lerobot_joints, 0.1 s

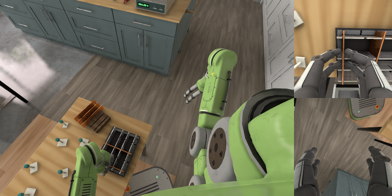R joints 36 -27 82 60 115 154 0, 384 -414 973, 0 0 -100, 19 98 0, 126, tips 18 -74 147, 18 74 147, -18 74 147, -18 -74 147. L joints -18 -49 38 106 142 116 -61, 260 138 805, 1 -1 -100, 76 -65 2, 7, tips 19 11 146, 18 -11 146, -18 -10 145, -18 11 146. Torso joints 760. Base. Camera 97 -23 1593, 51 -17 -84, -32 -95 0
{"right_j1.pos": 35.6, "right_j2.pos": -27.3, "right_j3.pos": 81.8, "right_j4.pos": 60.5, "right_j5.pos": 115.0, "right_j6.pos": 153.9, "right_j7.pos": 0.3, "right_grip.pos": 100, "right_thumb_x.pos": 18.5, "right_thumb_y.pos": -73.8, "right_thumb_z.pos": 146.7, "right_index_x.pos": 18.4, "right_index_y.pos": 73.7, "right_index_z.pos": 146.7, "right_middle_x.pos": -18.4, "right_middle_y.pos": 73.7, "right_middle_z.pos": 146.7, "right_ring_x.pos": -18.4, "right_ring_y.pos": -73.7, "right_ring_z.pos": 146.7, "left_j1.pos": -17.7, "left_j2.pos": -48.6, "left_j3.pos": 37.6, "left_j4.pos": 106.5, "left_j5.pos": 141.6, "left_j6.pos": 116.1, "left_j7.pos": -61.3, "left_grip.pos": 5, "left_thumb_x.pos": 18.7, "left_thumb_y.pos": 11.5, "left_thumb_z.pos": 145.8, "left_index_x.pos": 18.4, "left_index_y.pos": -11.2, "left_index_z.pos": 146.0, "left_middle_x.pos": -18.4, "left_middle_y.pos": -10.4, "left_middle_z.pos": 145.5, "left_ring_x.pos": -18.4, "left_ring_y.pos": 11.1, "left_ring_z.pos": 145.6, "t1.pos": 760.2, "forward.pos": 0.0, "left.pos": 0.0, "turn_left.pos": 0.0}

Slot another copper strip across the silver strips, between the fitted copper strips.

{"right_j1.pos": 35.6, "right_j2.pos": -27.3, "right_j3.pos": 81.8, "right_j4.pos": 60.5, "right_j5.pos": 115.0, "right_j6.pos": 153.9, "right_j7.pos": 0.4, "right_grip.pos": 100, "right_thumb_x.pos": 18.5, "right_thumb_y.pos": -73.8, "right_thumb_z.pos": 146.7, "right_index_x.pos": 18.4, "right_index_y.pos": 73.6, "right_index_z.pos": 146.7, "right_middle_x.pos": -18.4, "right_middle_y.pos": 73.6, "right_middle_z.pos": 146.7, "right_ring_x.pos": -18.4, "right_ring_y.pos": -73.6, "right_ring_z.pos": 146.7, "left_j1.pos": -17.3, "left_j2.pos": -50.2, "left_j3.pos": 41.0, "left_j4.pos": 108.1, "left_j5.pos": 138.7, "left_j6.pos": 121.2, "left_j7.pos": -64.0, "left_grip.pos": 7, "left_thumb_x.pos": 18.7, "left_thumb_y.pos": 12.3, "left_thumb_z.pos": 146.5, "left_index_x.pos": 18.4, "left_index_y.pos": -12.6, "left_index_z.pos": 146.4, "left_middle_x.pos": -18.4, "left_middle_y.pos": -12.3, "left_middle_z.pos": 146.3, "left_ring_x.pos": -18.4, "left_ring_y.pos": 12.6, "left_ring_z.pos": 146.3, "t1.pos": 760.3, "forward.pos": 0.1, "left.pos": 0.1, "turn_left.pos": 0.0}
